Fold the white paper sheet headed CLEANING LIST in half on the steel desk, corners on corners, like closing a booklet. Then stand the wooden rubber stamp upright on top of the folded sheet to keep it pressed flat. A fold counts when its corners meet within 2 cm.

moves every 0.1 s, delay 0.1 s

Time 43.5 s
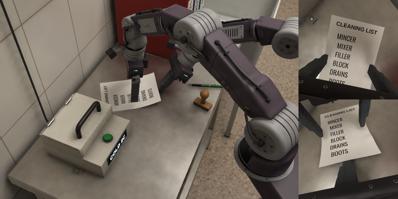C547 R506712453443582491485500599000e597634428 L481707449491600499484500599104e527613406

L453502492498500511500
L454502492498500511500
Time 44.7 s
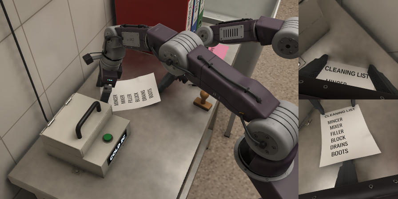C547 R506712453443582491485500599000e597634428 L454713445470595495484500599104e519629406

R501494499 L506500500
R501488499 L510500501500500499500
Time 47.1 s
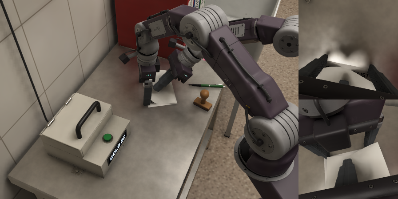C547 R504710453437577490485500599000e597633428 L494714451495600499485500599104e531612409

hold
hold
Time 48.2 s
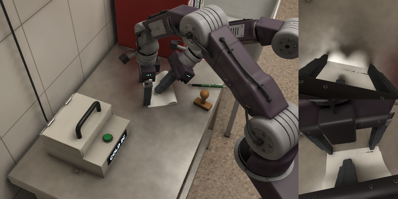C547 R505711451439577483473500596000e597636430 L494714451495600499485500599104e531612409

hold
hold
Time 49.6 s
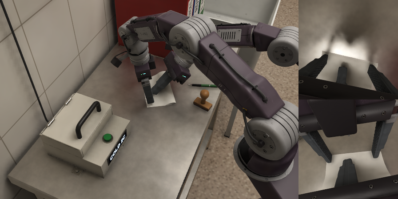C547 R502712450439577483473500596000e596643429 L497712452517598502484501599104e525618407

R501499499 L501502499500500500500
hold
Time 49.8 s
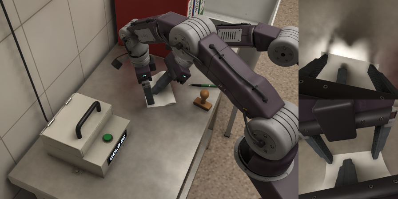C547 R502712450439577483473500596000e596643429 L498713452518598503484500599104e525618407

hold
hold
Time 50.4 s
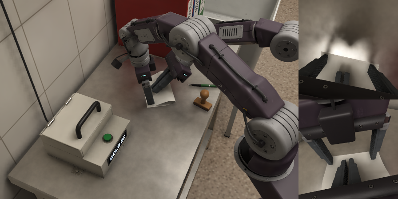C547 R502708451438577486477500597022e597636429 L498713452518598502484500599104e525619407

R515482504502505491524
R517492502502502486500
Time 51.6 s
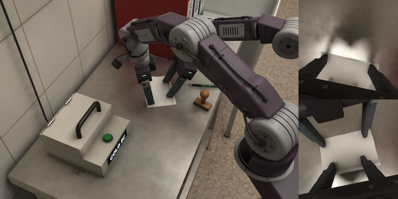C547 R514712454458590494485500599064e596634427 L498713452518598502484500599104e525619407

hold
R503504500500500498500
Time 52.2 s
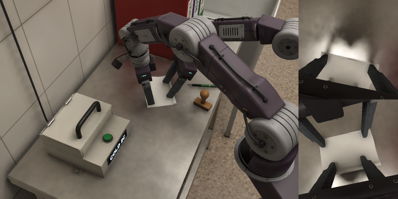C547 R514712454458591494485500599064e596634428 L498713452518598502484500599104e525619408

R505483499500500500500 L497484499
R508468494 L486476494500497504500
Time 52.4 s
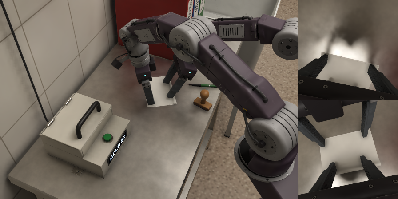C547 R515712454459591494485500599064e596634428 L498713452518598502484500599104e525619407

R515458487500499502500 L475473488498494507500
R526454479499498504500 L462471483497491510500
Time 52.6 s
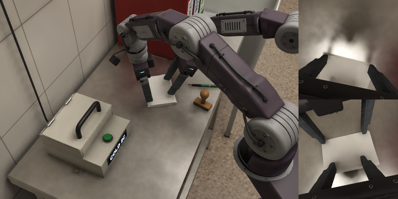C547 R516706454458591494485500599064e598626427 L495708451516599503483500599104e525616406

R537457475499498505500 L454473481497490512500
R546468474499498505500 L455477482497491512500
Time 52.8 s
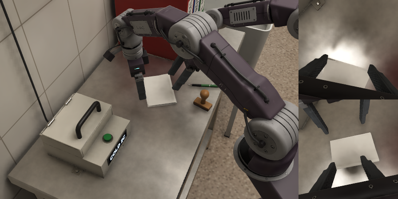C547 R520696450456589493484500599064e602613424 L487702448509600501477501597104e524614404

R552480474498497505500 L461481484497492511500
R551489476498497504500 L471486488498493508500
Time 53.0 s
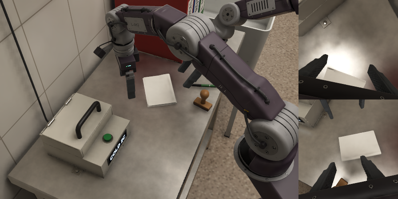C547 R529689444452587493483499599064e611599420 L477697444501600500470500595104e523614402

R546495480499498503500 L481490492498495506500
R535498485 L491495496
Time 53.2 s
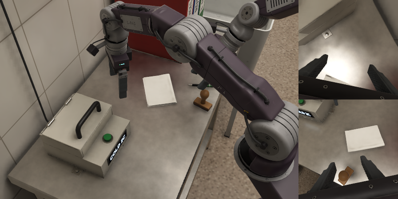C547 R540687440448585491481499598064e619591417 L470694441495600498465500594104e521615401

R523499490499499501500
R512500495
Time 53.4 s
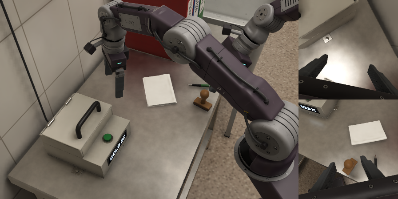C547 R548686436447584491481499598064e624587415 L468693441493600497463500593104e521615401

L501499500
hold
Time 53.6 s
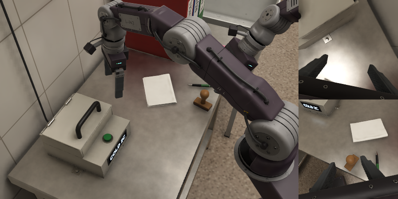C547 R550686435446584490480499598064e625586415 L468693440492600497463500593104e521616401

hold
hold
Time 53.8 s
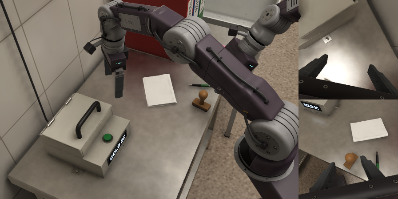C547 R550686435447584490480499598064e625586415 L468693441492600497463500593104e521616401

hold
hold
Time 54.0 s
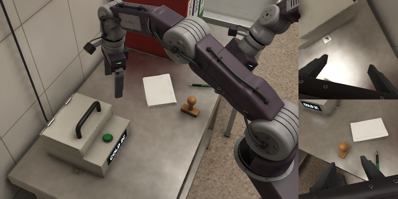C547 R550686435447584490480499598064e625586415 L468693441492600497463500593104e521615401

R494500495500498499500
R486501491500497499500
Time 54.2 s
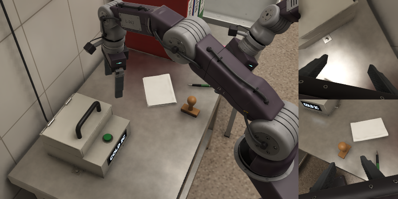C547 R550686435447584490480499598064e625586415 L468693441492600497463500593104e521615401

R477504487500496499500
R473506485500495499500
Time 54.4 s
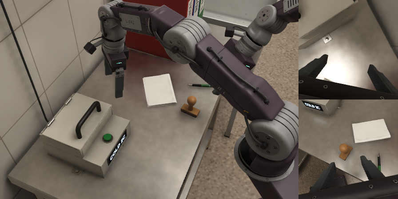C547 R547687433448585488478500597064e623587415 L468693441492600497463500593104e521615401

R477510487500496499500
R483513491500498500500
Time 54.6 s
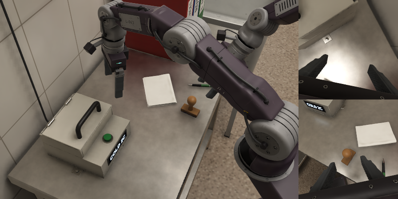C547 R541688430450585486474500597064e619590415 L468693441492600497463500593104e521615401

R488516494
R490518496
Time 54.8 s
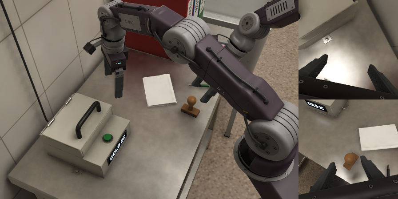C547 R537691429451586486472500596064e615592415 L468693441492600497463500593104e521615401

R491518496
R491518497
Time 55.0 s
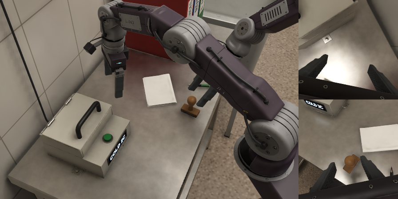C547 R535695428450586485472500596064e612595415 L468693441492600497463500593104e521615401

R492516497
R494513498
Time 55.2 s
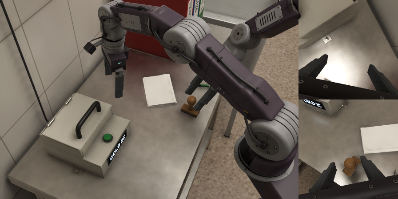C547 R533699427450586485472500596064e609598416 L468693441492600497463500593104e521615401

R497507498
hold
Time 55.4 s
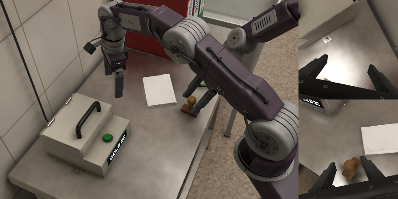C547 R531702427450586485472500596064e607600416 L468693441492600497463500593104e521615401

hold
hold
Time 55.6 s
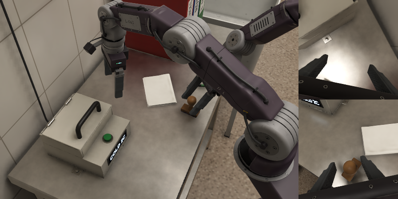C547 R531703426450585485472500596064e607601416 L468693441492600497463500593104e521615401

hold
R501499500500500500460
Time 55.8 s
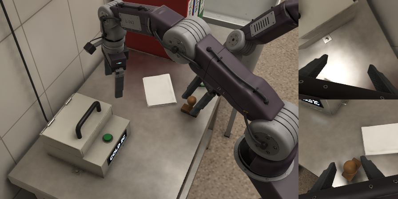C547 R531703426450585485472500596064e607601416 L468693441492600497463500593104e521615401

R501499500500500500460
R501499499500500500460
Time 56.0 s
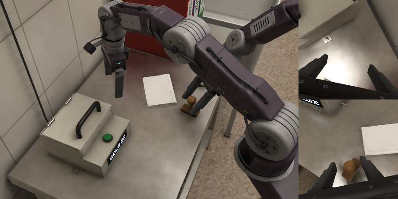C547 R531703427450585485472500596046e607601416 L468693441492600497463500593104e521615401

R502500499500500500469
hold
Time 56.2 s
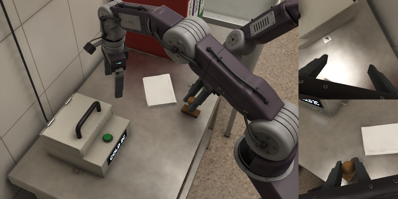C547 R531703427450585485472500596030e607601416 L468693441492600497463500593104e521615401

hold
hold
hold
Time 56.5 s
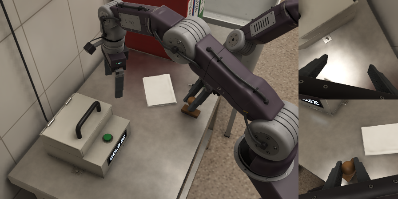C547 R531703427450585485472500596030e607601416 L468693441492600497463500593104e521615401

R501490500
R500481501
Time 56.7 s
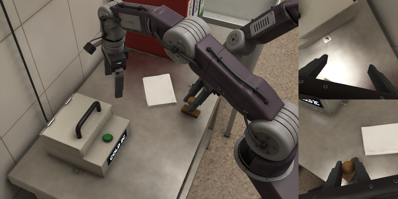C547 R531703427450585485472500596030e607601416 L468693441492600497463500593104e521615401

R492475509501504500500
R483475520501508500500
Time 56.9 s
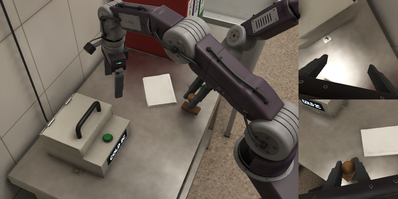C547 R530698427450586486473500596029e608599416 L468693441492600497463500593104e521615401

R471484532500513500500 L501499499
R462494542500517501500
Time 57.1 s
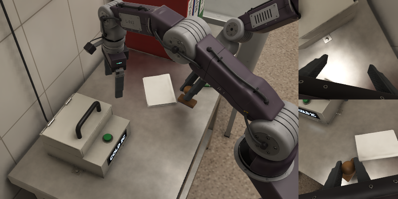C547 R525693432450586490480500598029e608599416 L468693441492600497463500593104e521615401

R459500545500518501500
R461501543501517502500
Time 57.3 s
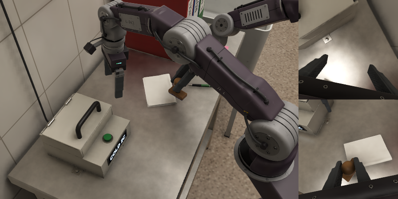C547 R517693442449586495492501600030e605605418 L468693441492600497463500593104e521615401

R470505534501514502500
R480510523501510502500
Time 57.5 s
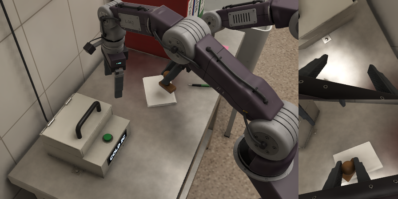C547 R509694451449586501504501600030e600614421 L467693441492600497463500593104e521615401

R490515512501506501500
R497518503
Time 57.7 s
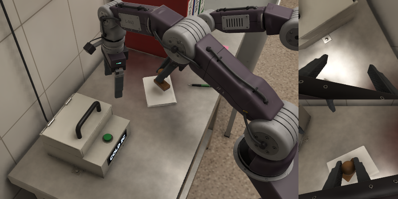C547 R505697455449586505510500600030e597623423 L468693441492600497463500593104e521615401

R500516499
R501511499
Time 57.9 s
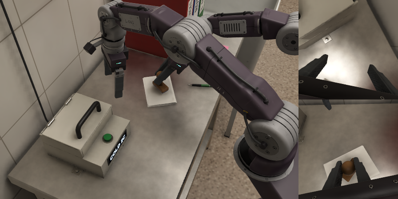C547 R505701455449586506511500599030e596627423 L468693441492600497463500593104e521615401

R501505499
hold
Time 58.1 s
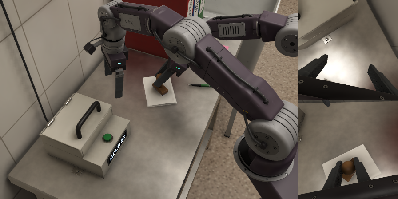C547 R505703455449586506511500599030e595628423 L468693441492600497463500593104e521615401

hold
hold
R502499499500500500537
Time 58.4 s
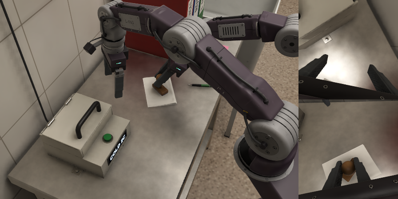C547 R505703455449586506511500599030e595628423 L468693441492600497463500593104e521615401

hold
hold
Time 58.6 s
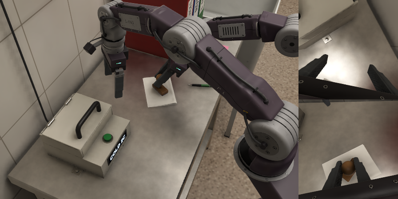C547 R505703455449586506511500599030e595628423 L468693441492600497463500593104e521615401

hold
R505495499
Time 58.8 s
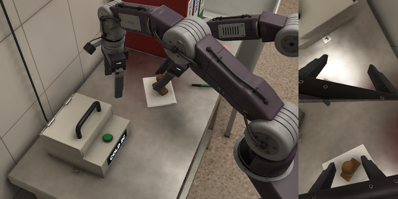C547 R505703455449586506511500599067e595628423 L468693441492600497463500593104e521615401

R509487499
R514477498
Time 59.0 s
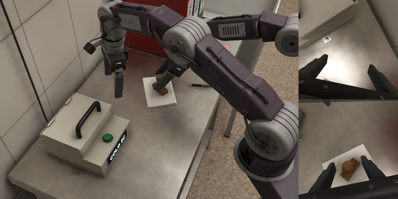C547 R505702455449586506511500599067e596627423 L468693441492600497463500593104e521615401

R518470497
R519464497
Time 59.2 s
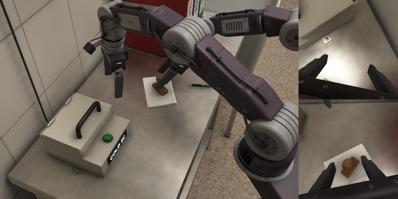C547 R507698455448585506511500599067e597621423 L468693441492600497463500593104e521615401

R518460498
R515463498
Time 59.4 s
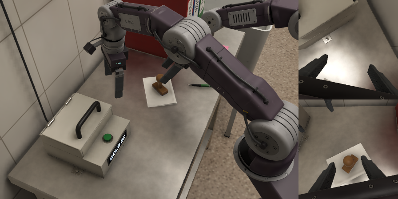C547 R511691454448585506511500599067e601613422 L468693441492600497463500593104e521615401

R512472498
R508482498
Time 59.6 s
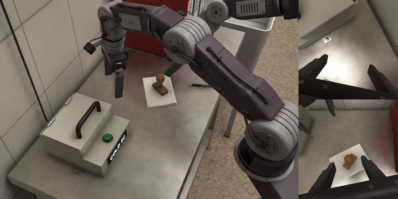C547 R514683454448585506511500599067e604607421 L468693441492600497463500593104e521615401

hold
hold
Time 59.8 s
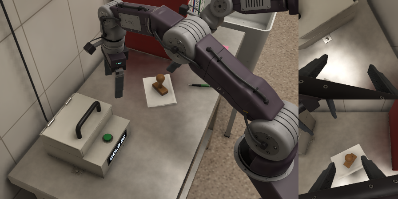C547 R516679454448585506511500599067e606605420 L468693441492600497463500593104e521615401

hold
hold
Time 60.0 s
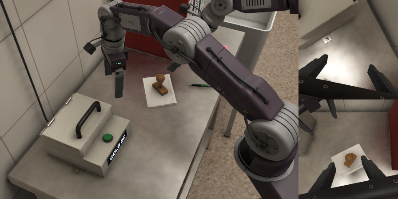C547 R516679454449586506511500599067e606605420 L468693441492600497463500593104e521615401

hold
hold
